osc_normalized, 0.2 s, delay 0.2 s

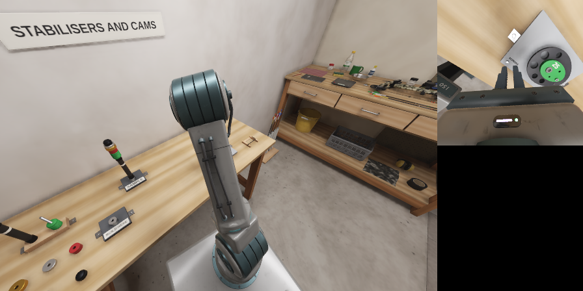R 454 -134 62, 0 1 -100, 85 -53 -1, 12. Base. Camera -5 108 644, 63 -37 -68, -51 -86 0

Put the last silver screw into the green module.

[0.000, 0.002, -0.018, -0.002, 0.013, 0.015, 0.78, 0.000, 0.000, 0.000]
